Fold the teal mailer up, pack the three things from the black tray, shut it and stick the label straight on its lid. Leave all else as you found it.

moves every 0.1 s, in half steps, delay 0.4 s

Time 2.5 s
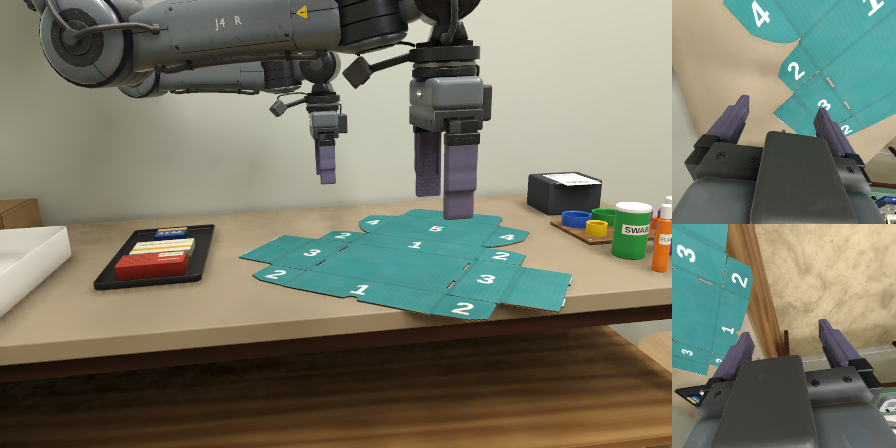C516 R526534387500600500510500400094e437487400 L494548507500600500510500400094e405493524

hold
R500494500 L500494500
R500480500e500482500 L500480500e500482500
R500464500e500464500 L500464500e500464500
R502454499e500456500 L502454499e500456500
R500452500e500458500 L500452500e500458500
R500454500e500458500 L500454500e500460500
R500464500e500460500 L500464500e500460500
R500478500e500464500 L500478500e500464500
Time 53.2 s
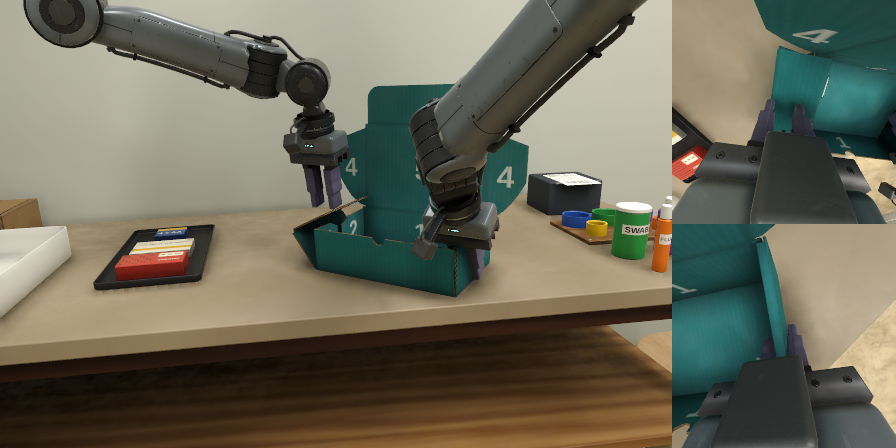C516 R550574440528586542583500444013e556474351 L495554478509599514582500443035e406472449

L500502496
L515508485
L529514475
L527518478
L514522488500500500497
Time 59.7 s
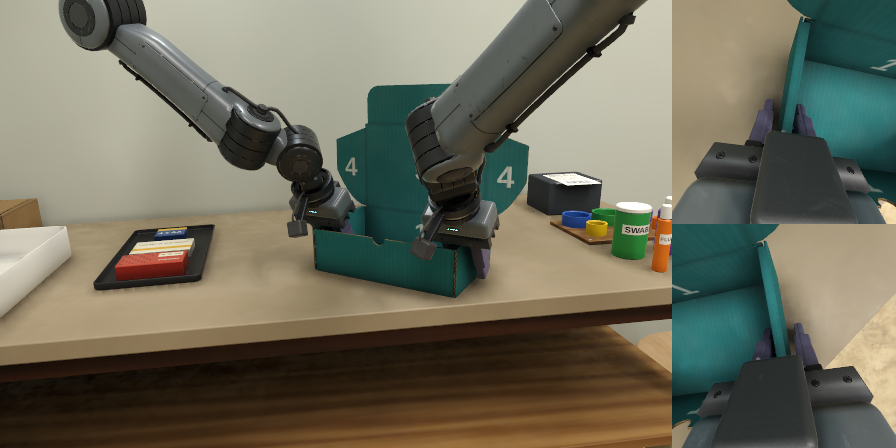C516 R550573439530585543582500443029e556473350 L500574473528586543583500444031e415473458

R501412481483490510500e547476469 L452412488481510515530
R510434485488472502500 L422446495486522517500
R517462489493454495500 L395482501490532515500
R524474494495444491500 L385506495490536515500
R528476496497442490500 L386518488490536515500e440438524
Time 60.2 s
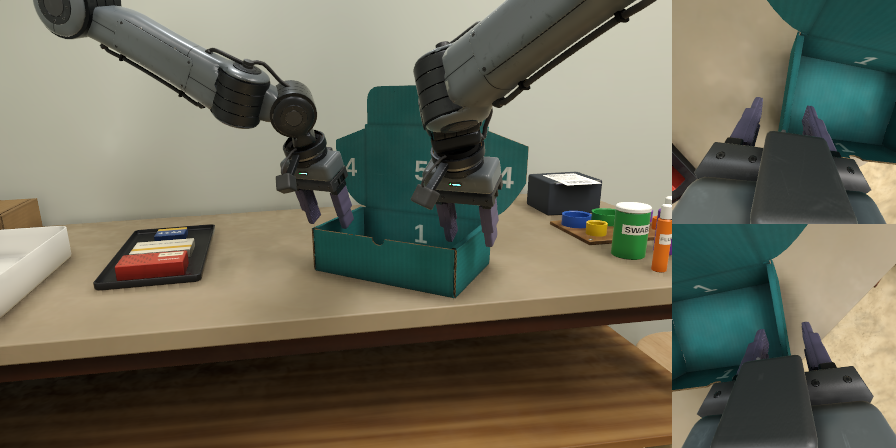C516 R548557436523591535584499446049e561470343 L494557470522592532582500443066e405468461

R531478494497444490500 L387522482492536514500
R531478494498444492500 L386522483492536514500
R530478492498444492500 L386522481490534515500
R533478493495444491500 L389522481490534515500
R531478494495444491500 L386524483492536514500
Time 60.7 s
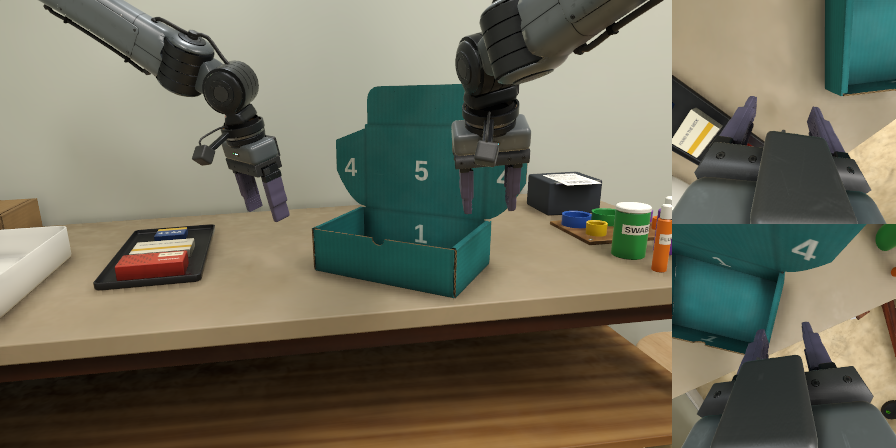C516 R554546433512592537599491489049e578461337 L465555468516597517560504420074e384452466

R533478493498444492500 L387522482492536514500
R530478492498444492500 L397520484492532514500
R533478493495444491500 L414516486492526511500
R531478494495444491500 L448510492497516506500
R529480495496448493500
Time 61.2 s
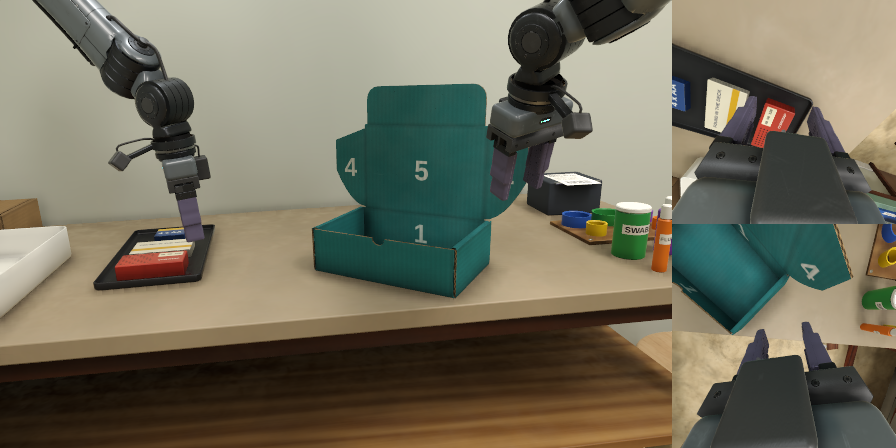C516 R563540431500593537589483542049e595450337 L433561463506600505529503404074e374438471

R519488497498468497500
hold
R497502499500500500500
hold
hold
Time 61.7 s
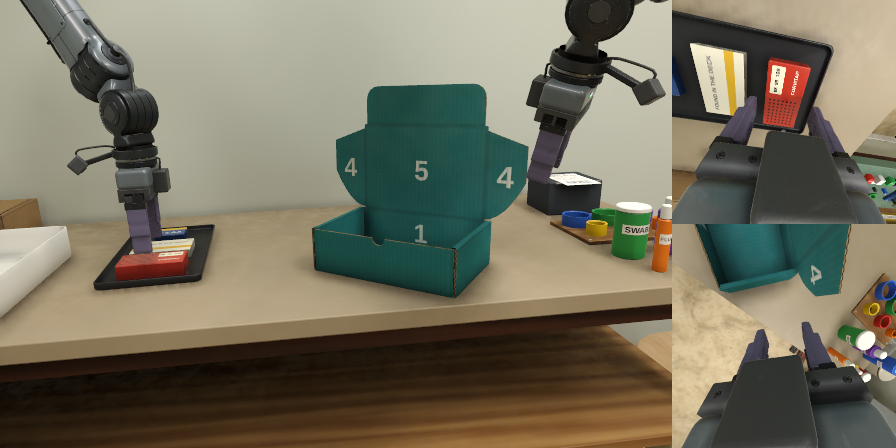C516 R572533430490594532555479581049e608439342 L418564460500600500513500401074e371433472

R500500500
R499500503
R500500504 L501500502
hold
hold
hold
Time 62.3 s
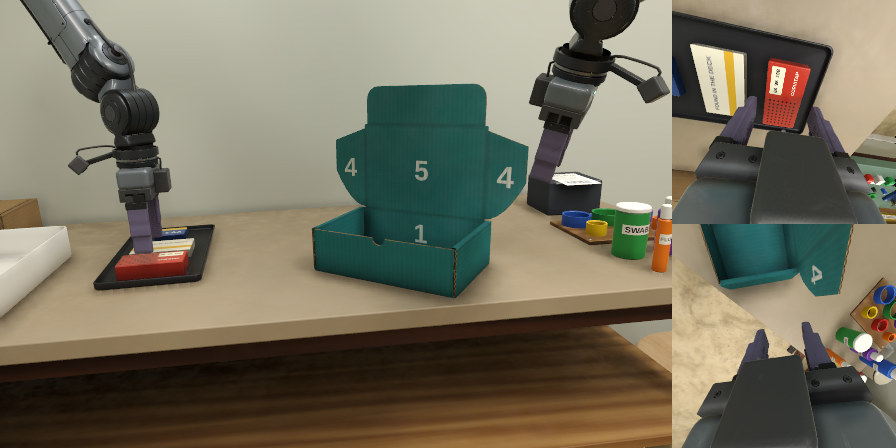C516 R571533429489594531554479581049e609438342 L418564460500600500513500401074e371433472

L501532502
L501560502
L503558498
L500540500
L499520503
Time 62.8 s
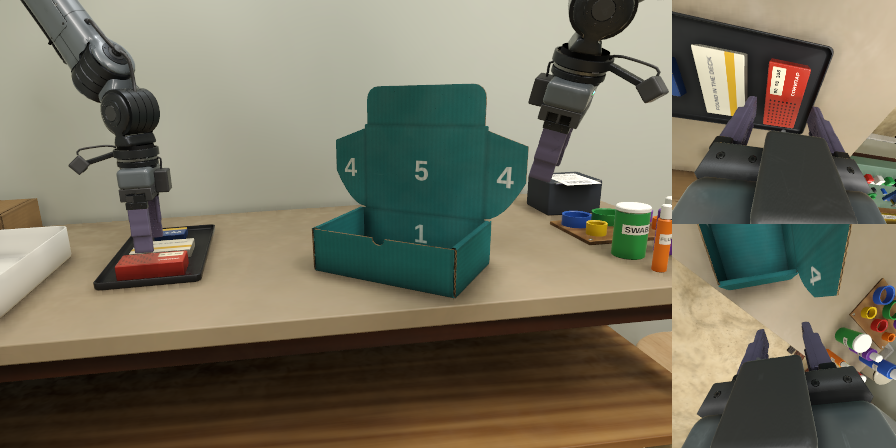C516 R572533430489594531554479581049e609439343 L419564461500600500513500401074e371433472

hold
L500500500
L500500500498500501478
hold
hold
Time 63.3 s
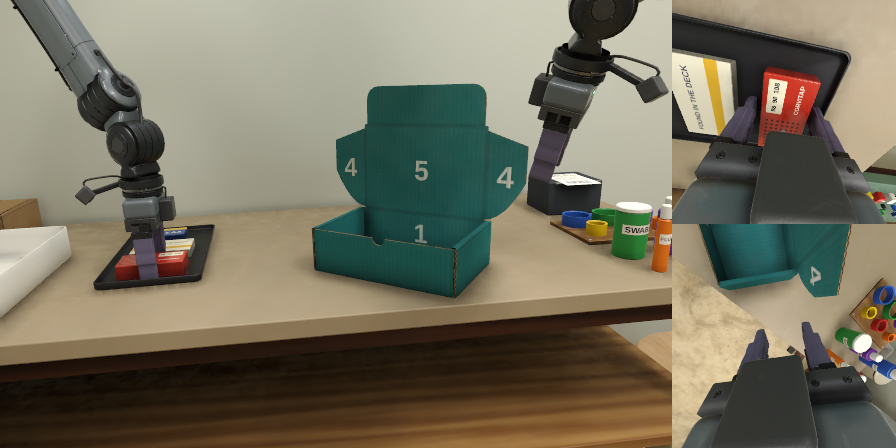C516 R572533430489594531554479581049e609439343 L419576461500600500513500401074e376442469

hold
hold
hold
hold
hold
L506466499500498500500
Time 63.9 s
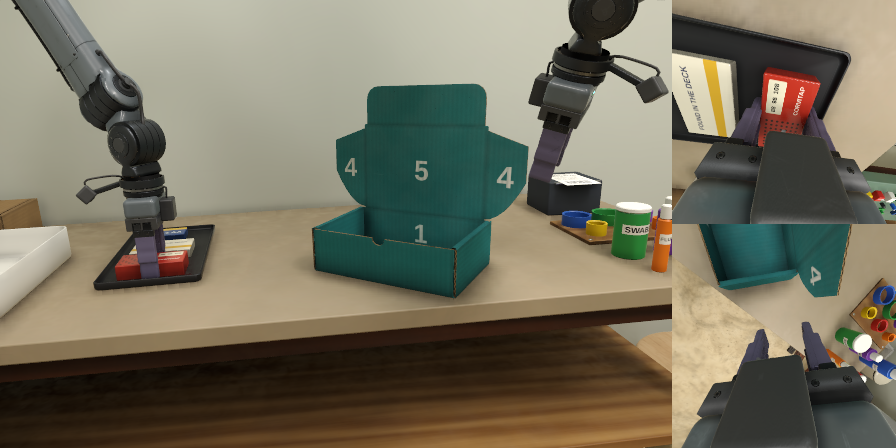C516 R571533430489594531554479581049e609439343 L419576461500600499513499401058e376442469

L516434500500496500500e480458522
L540422503500488500500
L570426502500478500500
L588436502500472500500
L596450504500472500500
L602468503500474500500
L607484503500474500500
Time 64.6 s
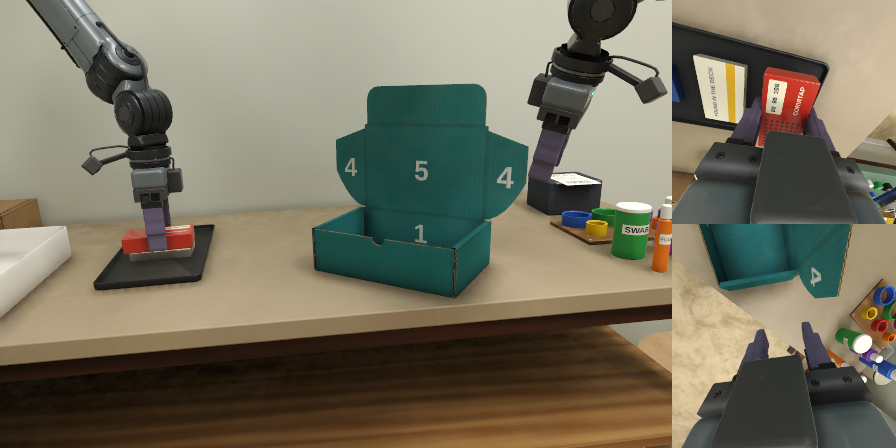C516 R571533430489594531554479581049e609439343 L425562461500600500520500402058e373436472

L609494503500474500500
L609496503500474500500
L609494503500474500500e585576480
L608494502500474500500
L609494503500474500500
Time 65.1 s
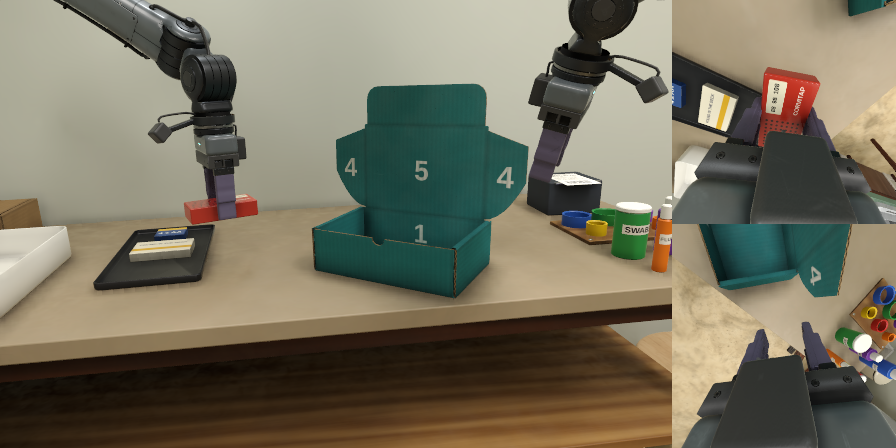C516 R571533430489594531554479581049e609439343 L453552462500600500545500411058e380446472

L608496502500474500500
L609494503500472500500
L609494503500472500500
L608500502500474500500e607526482
L601510501500474500500e594512500
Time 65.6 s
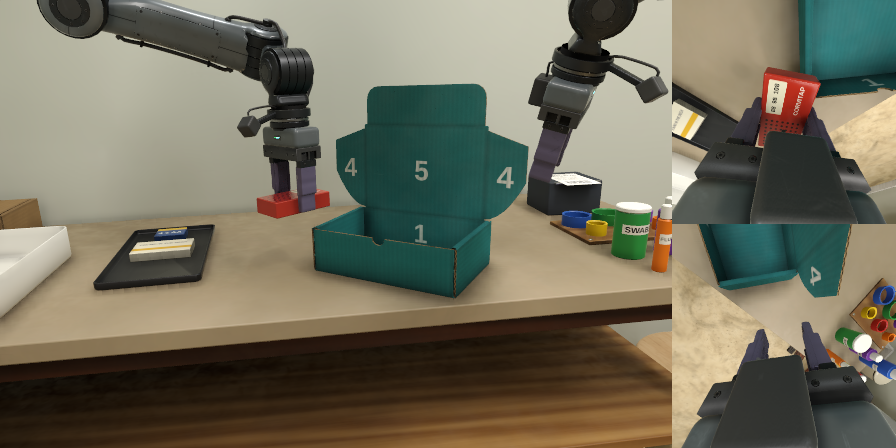C516 R571533430489594531554479581049e609439343 L484551463500600500566500425058e404467465

L572544501500482500500
L536582498
L508596502
L499588503501500497500
L497566502
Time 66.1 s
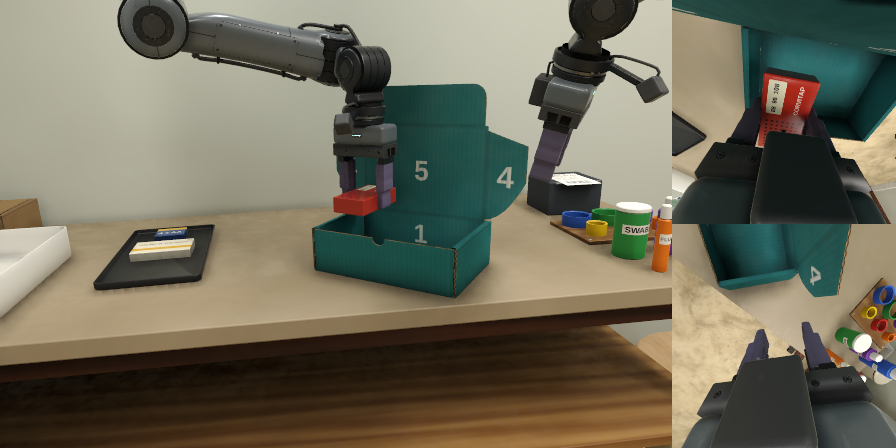C516 R572533430489594531554479581049e609439343 L513553463500600499583500444058e433476459

L497544502
L497522502
hold
hold
hold
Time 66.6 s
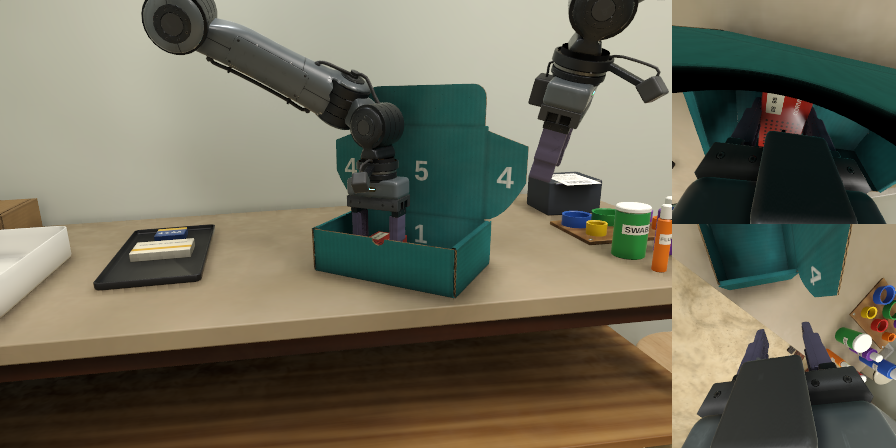C516 R571533430489594531554479581049e609439343 L516575463500600499583500445058e441474466

L498502501500500500510
hold
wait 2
L500500500
hold
L502476499
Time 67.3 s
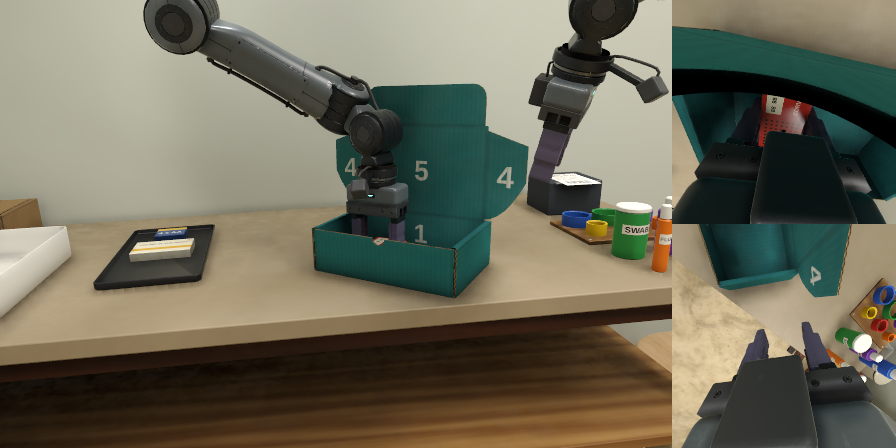C516 R572533430489594531554479581049e609439343 L515576463500600499583500445060e442474466

L501434497e475502500
L493404499500500500518e466504492
L483394503500502500500
L456416511500510500500
L418458520501520502500
L390488524501528502500
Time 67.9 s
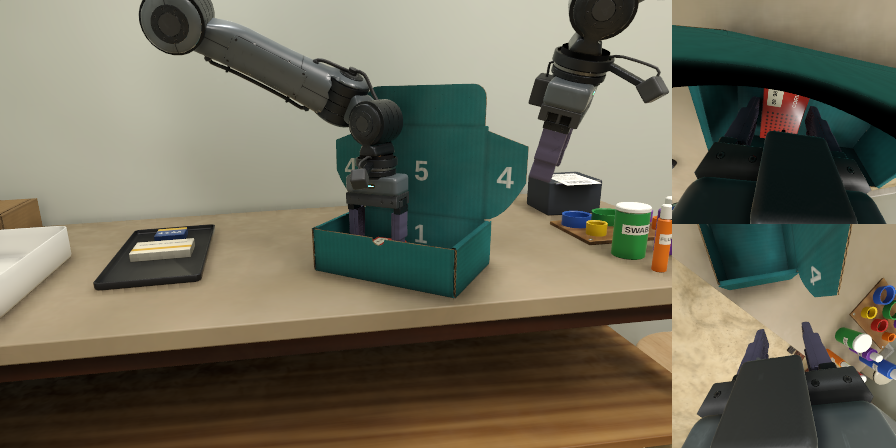C516 R572533430489594531554479581049e609439343 L516570463500600499583500445068e439474466

L383500524499528503500
L385506523498528501500
L389510523500528500500e399444540
L387516524500528500500
L388522525500528500500
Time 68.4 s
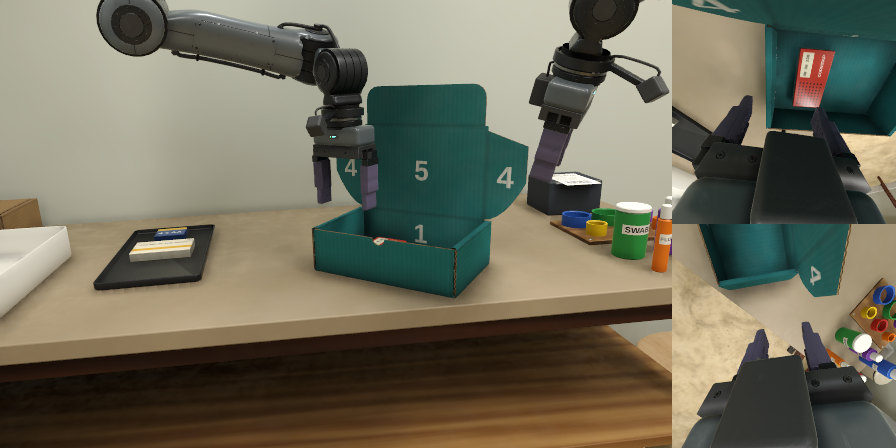C516 R572533430489594531554479581049e609439343 L502552466500600500577500436086e422473463

L389524523500526500500
L389522523500526500500
L390522524500528500500
L390524524500528500500
L389524523500526500500
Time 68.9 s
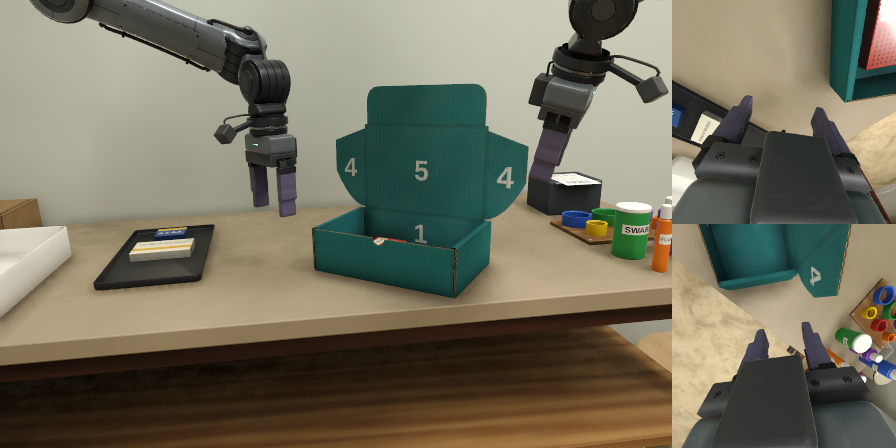C516 R571533430489594531554479581049e609439343 L467555474500600500554500416086e395458472

L389522523500526500500
L396520523500526500500
L406520520500524500500
L433514514500518500500
L469506506
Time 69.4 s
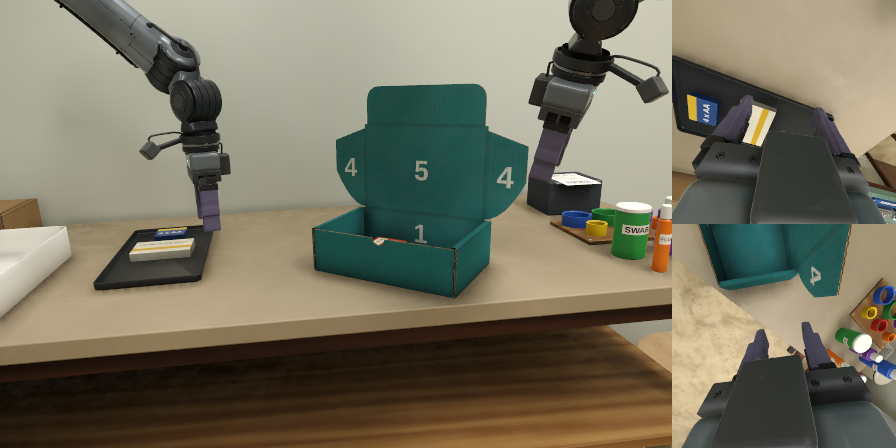C516 R572533430489594531554479581049e609439343 L436562480499600500531500405086e379441475

hold
hold
L500500500
L500514500
L498536501
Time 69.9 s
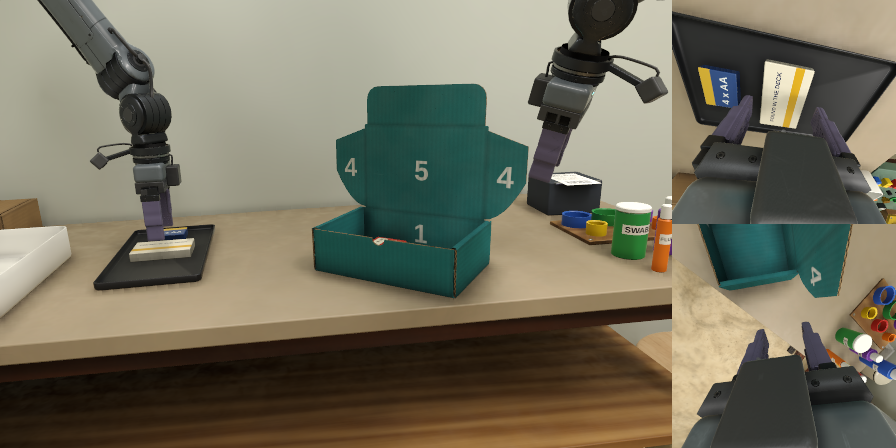C516 R571533430489594531554479581049e609439343 L415566485500600500513500401086e373433476

L500546500502500499500
L500540500
L498524501
hold
L500500500
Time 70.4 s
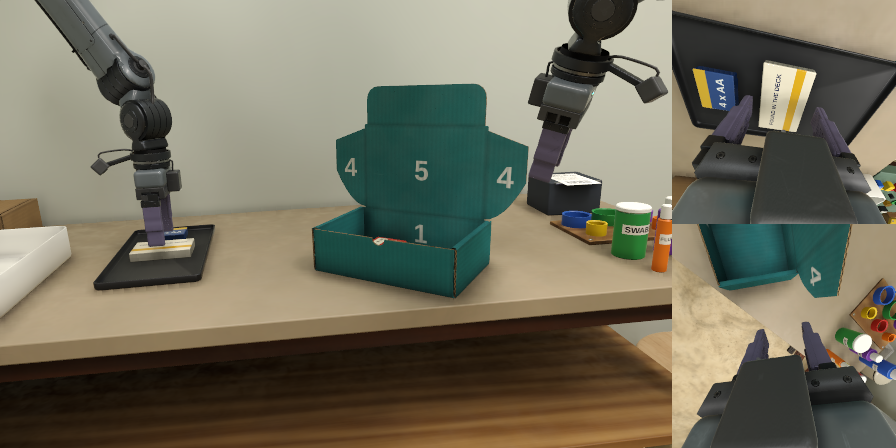C516 R571533430489594531554479581049e609439343 L415570485499600500513500401086e375436475

L502500499499500498478
hold
L500500500500500500500
hold
L500500500
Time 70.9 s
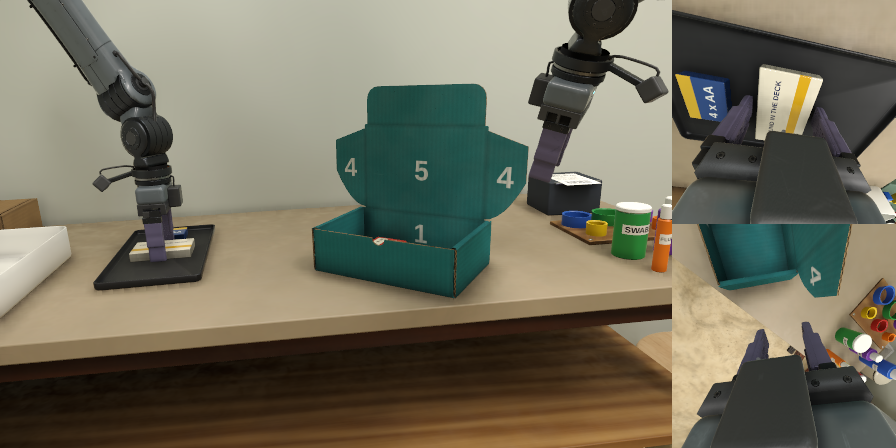C516 R571533430489594531554479581049e609439343 L415576485500600500513500401086e377441474

hold
hold
L500500500500500500495
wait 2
L506466499
L518432495500496500500
L540420489500488500500
L567426481500482500500
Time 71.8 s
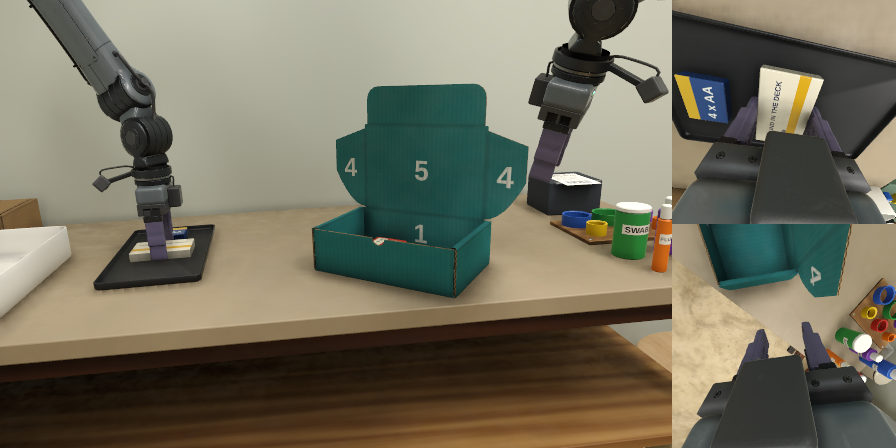C516 R571533430489594531554479581049e609439343 L415576485500600500513500401068e377441474

L587436475500480500500e507498512
L593450474500478500500
L599472473498478501500
L606488469498480501500
L609494469500480500500
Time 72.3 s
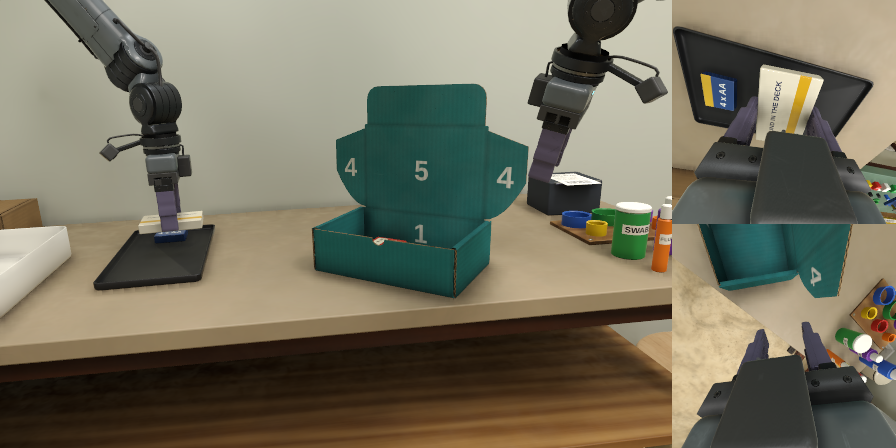C516 R571533430489594531554479581049e609439343 L424560482500600500521500402068e373433476

L607496470500478500500
L607498470500478500500
L606498469500480500500
L606496469500480500500e586568478
L607496470500480500500e594562475
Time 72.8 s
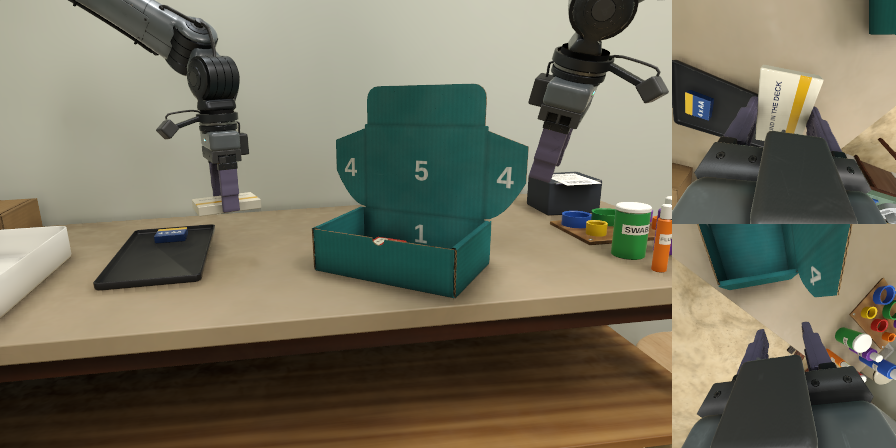C516 R572533430489594531554479581049e609439343 L452552474500600500541500409068e383446475

L607496470500480500500
L606496469500478500500
L606496469500478500500
L607494470500480500500
L607494470500480500500
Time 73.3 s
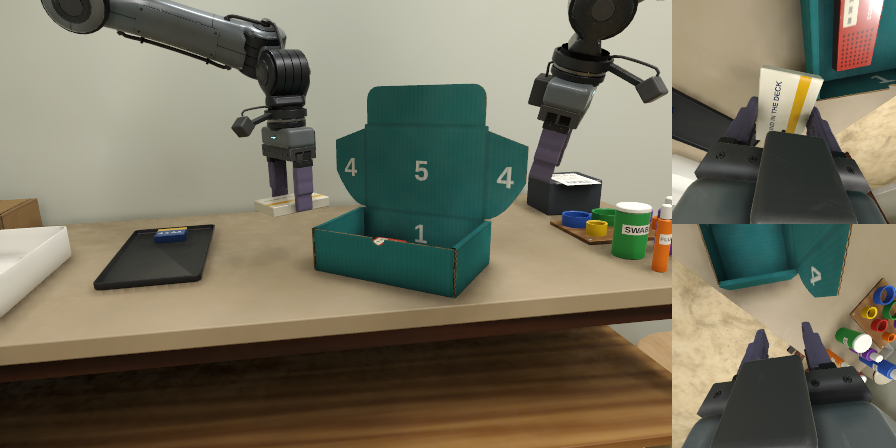C516 R571533430489594531554479581049e609439343 L482551466500600500558500419068e406466469

L606496469500478500500
L604500470500478500500e592502493
L599508473502480499500
L572544481499486498500
L538582486499494498500
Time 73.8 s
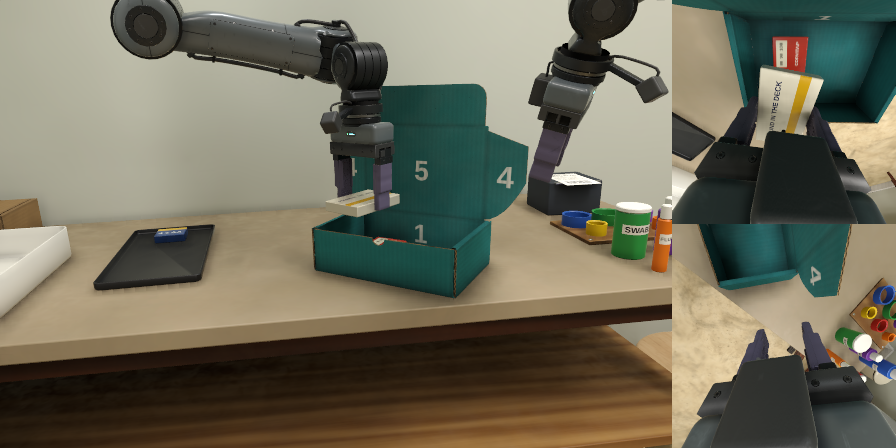C516 R572533430489594531554479581049e609439343 L512550457500600500574500432068e434476457

L512596498
L503590501
L497570504
L497546502
L497522502
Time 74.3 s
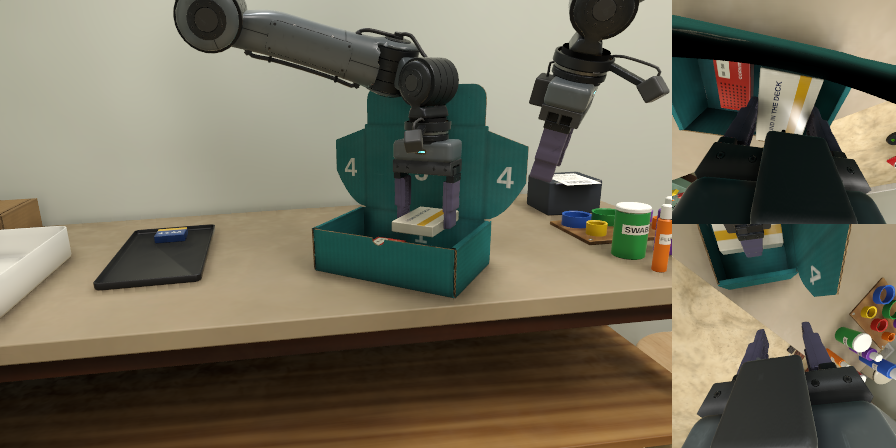C516 R572533430489594531554479581049e609439343 L534560450499600500583501444068e456474460

hold
hold
hold
L500502500500500500510
hold
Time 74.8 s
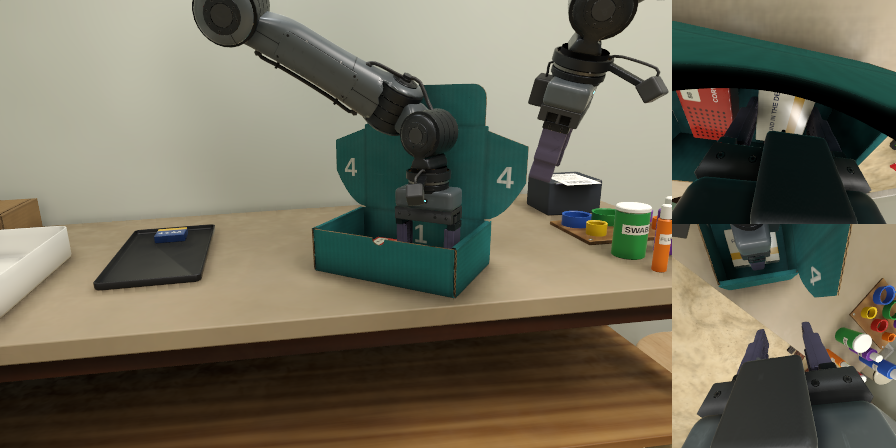C516 R571533430489594531554479581049e609439343 L535576451500600500583500444068e462472460

hold
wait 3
L500492500
L499456498e480502509
L499420498500500500489e465508508
L491402505e458512494
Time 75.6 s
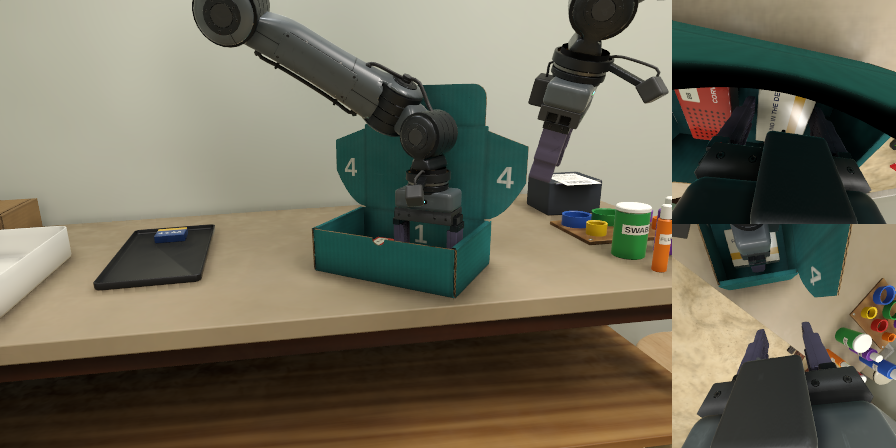C516 R571533430489594531554479581049e609439343 L534576451500600500583500444078e462472460

L478402510500502500500e456516479
L447434527500510500500e441514485
L414472543501518502500e426508502
L397494550499520503500e416500517
L396500551499520503500e412492526
